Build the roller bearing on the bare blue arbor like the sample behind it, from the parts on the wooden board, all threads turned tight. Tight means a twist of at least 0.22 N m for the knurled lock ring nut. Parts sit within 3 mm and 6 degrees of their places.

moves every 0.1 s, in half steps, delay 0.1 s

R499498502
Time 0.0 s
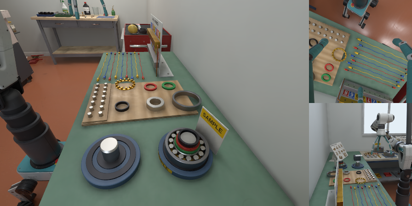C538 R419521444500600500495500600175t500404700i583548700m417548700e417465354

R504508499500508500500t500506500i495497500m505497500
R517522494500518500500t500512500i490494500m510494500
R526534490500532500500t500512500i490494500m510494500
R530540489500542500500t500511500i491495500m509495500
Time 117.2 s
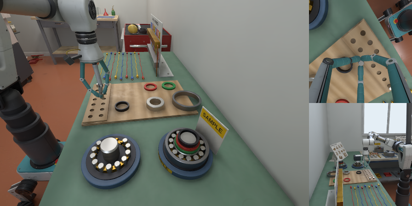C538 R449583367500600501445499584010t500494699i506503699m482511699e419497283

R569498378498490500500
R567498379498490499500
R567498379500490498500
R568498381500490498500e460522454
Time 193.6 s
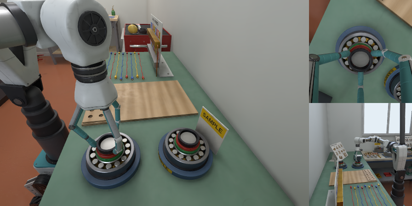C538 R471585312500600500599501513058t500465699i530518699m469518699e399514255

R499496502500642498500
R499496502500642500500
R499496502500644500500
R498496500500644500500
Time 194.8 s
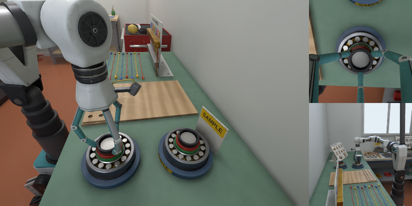C538 R471585312499600501467500406058t500465699i530519699m469518699e399513255

hold
Rt500507499i489495498m511495498
Rt500499500i500500501m500500501
Ri501500500m499500500
Rt500498500i501501500m499501500
Rt500498500i501501499m499501499
Rt500497500i502501500m498501500
Rt500495500i504502500m496502500
Ri504502500m497501500
Rm498501500
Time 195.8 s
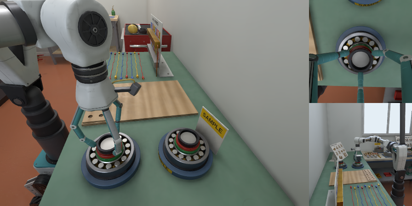C538 R471585312499600501466500406067t500460699i533521699m465520699e399513255

Ri502500500
R496498501498476500500t500499501
R496498501498432499500
R496498501500390498500e496502499
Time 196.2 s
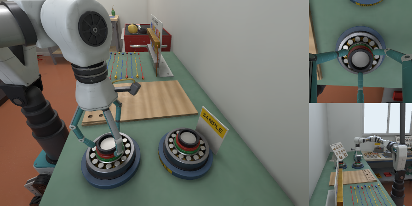C538 R471585312499600500472500404072t500457699i537521699m463521699e399513255

R496498501500366500500
R496496501500358500500
R497498503500354500500
R499498502500354500500e498506499
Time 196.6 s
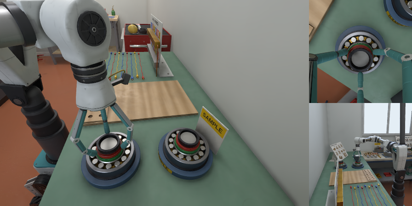C538 R471585312500600500543500409073t500457700i537521699m463521699e399513255

R499498502500354500500
R499496502500354500500
R497498503500354500500e496502499
R496498501500354500500
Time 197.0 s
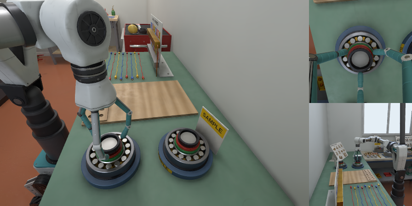C538 R471585312500600500595500469073t500457700i537521699m463521699e399514255

R498496500500354500500
R499496502500352500500
R499498502500352500500e496502499
R499498502500354500500
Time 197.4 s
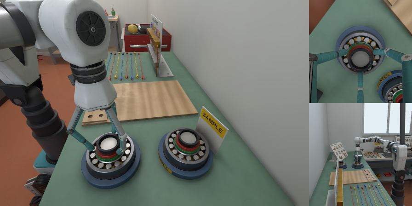C538 R471585312500600500587500549073t500457700i537521699m463521699e399514255

R497496503500354498500
R497496503500354500500
R496498501500354500500e493502498
R498498500500354500500
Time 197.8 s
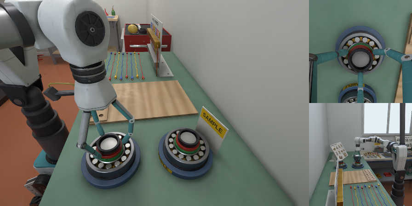C538 R470585312500600500524500597073t500457700i537521699m463521699e398515255

R499498502500354498500
R499498502500354498500
R499498502500354498500
R499496502500354500500e496502499
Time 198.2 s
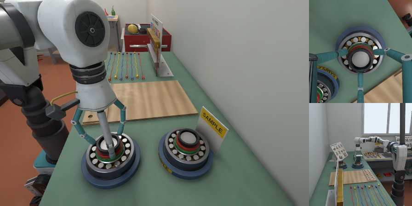C538 R471585312500600501445500584073t500457700i537521699m463521699e398515255

R499496502500352500500
R499496502500352500500
R499498502500354498500
R499498502500354498500e498504500
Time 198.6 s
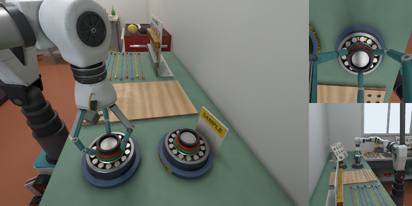C538 R471585312499600501401499516073t500457700i537521699m463521699e399515255

R496498501500354498500
R497496503500378500500
R497498503500422500500
R499498502
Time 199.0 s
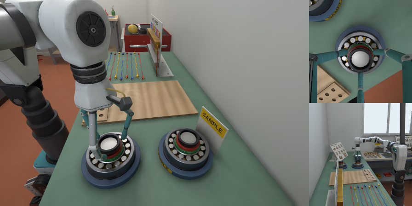C538 R470585312500600500417500444073t500457700i537521699m463521699e399516255

hold
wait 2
Rt500503500i498499501m502499500
Rt500505500i496498501m504498500
Rt500505500
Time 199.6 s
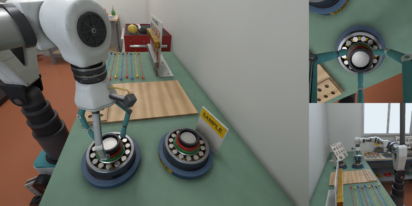C538 R471585312500600501423500436072t500457700i537521699m463521699e399516255

Rt500505500i496497500m504498500
Rt500505500i496497500m504498500
Rt500503499i497498499
Rt500509498i489494497m510494498
Rt500515496i481489495m518489495
R498496500500506500500t500517496i479488494m521488494
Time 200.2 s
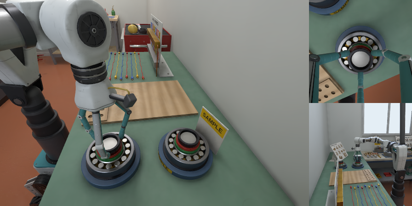C538 R471585312500600501423500436059t500464699i531518699m469518699e399516255

R498496500500544500500m520488495
R498496500500590500500
R496496501498626500500
R496496501498640500500i480488495
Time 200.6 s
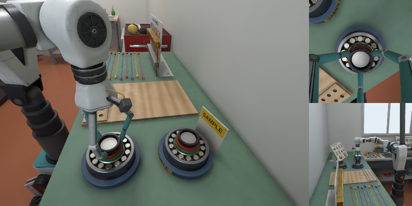C538 R471585312500600501408500460058t500465699i530518699m469518699e399516255

R497496503498644500500
R496496501500646500500
R496496501500648500500
R496496501500648500500
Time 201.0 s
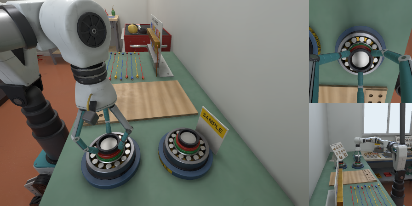C538 R471585312500600501408500539058t500465699i530518699m469518699e399517255

R499496502500646500500
R499496502500646500500
R499496502500646500500
R497496503500648500500
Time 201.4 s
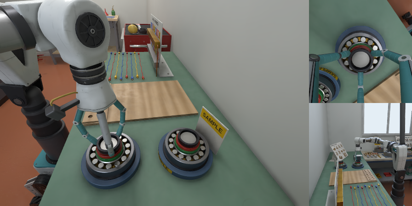C538 R471585312500600501466499594058t500465699i530518699m469518699e399518255

R499496502498648500500
R499496502500646500500
R499496502500646500500
R499496502500646500500
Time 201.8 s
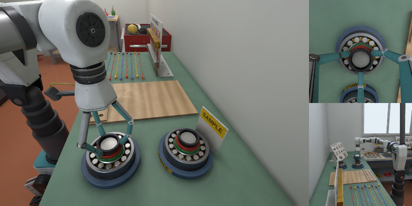C538 R471585312500600500546500589058t500465699i531518699m470518699e399519255

R499496502500648500500
R499496502500648500500
R499496502500646500500
R499496502500646500500
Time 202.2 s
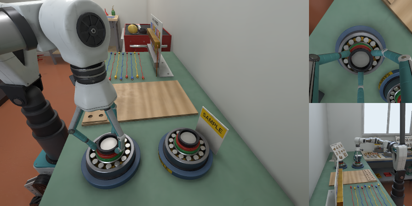C538 R471585312500600500596500527058t500465699i531518699m470518699e399519255

R499496502500646500500
R499496502500648500500
R498496500500648500500
R498496500500646500500
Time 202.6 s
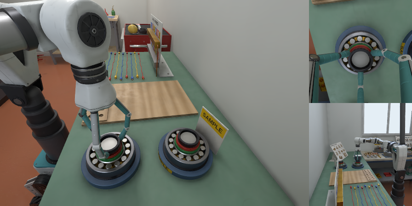C538 R470585312500600500585500448058t500465699i531518699m470518699e400520255

R498496500500646500500
R498496500500646500500
R498496500500648500500
R498496500500640500500
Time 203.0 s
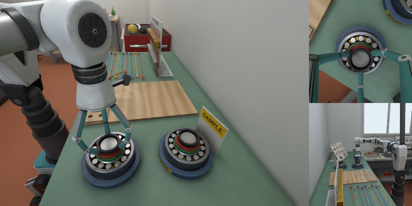C538 R470585312500600500520500402058t500464699i531517699m470518699e400521255

R498496500500602500500
hold
hold
R498496500500506500500
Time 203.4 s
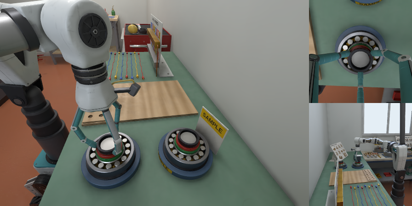C538 R471585312499600500467500406058t500464699i531517699m469518699e400521255

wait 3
Rt500508499i489494498m510494498
Rt500501500i500500501m500500501
Rt500499500i501500500m499500500
Rt500499500i501501500m499501500
Rt500499499i502501499m499501499
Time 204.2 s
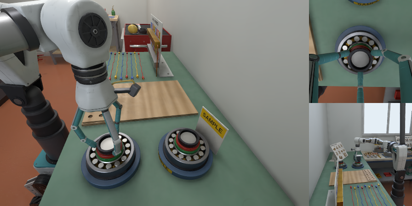C538 R471585312499600500466500406062t500462699i532518700m467518699e400521255

Rt500498500i502502500m498502500
Rt500495500i505503500m496503500
hold
Rt500498500
hold
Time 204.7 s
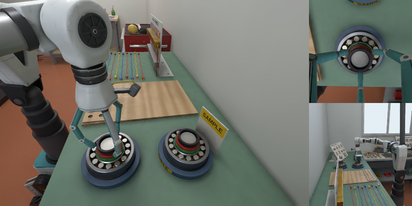C538 R471585312499600500466500406071t500457699i536521699m464521699e400521255

R497498505500476500500
R499498502500432500500
R499498502500390498500
R499496502500364498500t500500501
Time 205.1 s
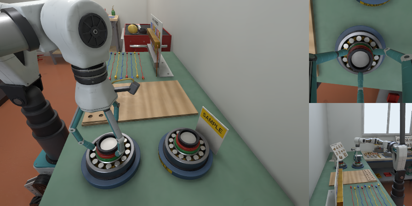C538 R471585312499600500485500401072t500457699i537521699m463521699e400521255

R497496503500356500500
R497496503500354500500e495498497
R499498502500354500500
R499498502500352500500
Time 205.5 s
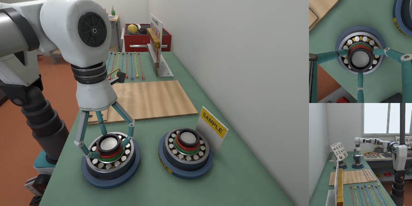C538 R471585312500600500560500420072t500457700i537521699m463521699e400522255

R497498503500352500500
R499496502500352500500
R496498501500354500500
R498496500500354500500e493502496
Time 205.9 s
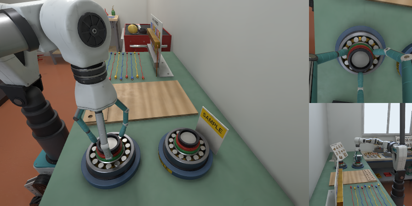C538 R471585312500600500600500490072t500457700i537521699m463521699e400522255

R498498500500354500500
R499498502500352498500
R499498502500352498500e493498498
R497496503500352500500
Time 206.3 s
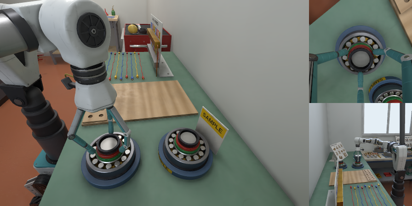C538 R471585312500600500575500566072t500457700i537521699m463521699e400523255

R497496503500354500500
R499496502500354500500
R499498502500354500500
R499498502500352498500
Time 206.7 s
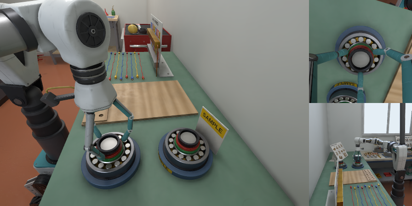C538 R471585312500600501502499600072t500457700i537521699m463521699e399522255

R499498502500352498500e498498500
R499498502500352498500
R498496500500354500500
R497498503500354500500
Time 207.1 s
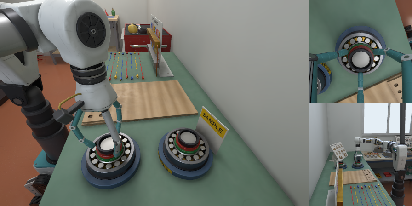C538 R471585312500600501428500569072t500457700i537521699m463521699e399522255

R499498502500354500500
R499498502500354498500
R498496500500352498500e495500497
R496496501500352498500
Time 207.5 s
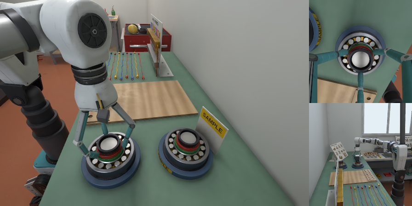C538 R471585312500600501400500495072t500457700i537521699m463521699e400523255

R499496502500378500500
R499496502500422500500
hold
hold
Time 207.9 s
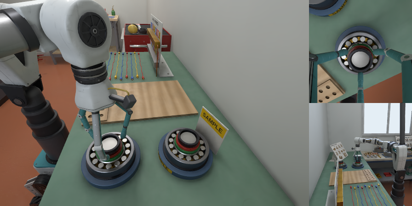C538 R471585312499600500422500437072t500457700i537521699m463521699e400523255

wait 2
Rt500503500i497499500m502499500
Rt500505500i496498500m504498500
Rt500505500i496498500
Rt500506500i496497500m504497500
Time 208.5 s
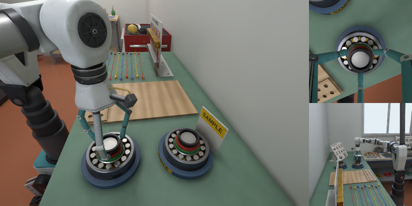C538 R471585312499600500424500435068t500460700i535520699m465520699e400523255

Ri496498500m504497500
Rt500505499i495497499m505497499
Rt500511497i488493497m513492497
Rt500517496i480489495m521488495
R497498503500506500500t500517496i480489495m521488495
R497496503500544500500
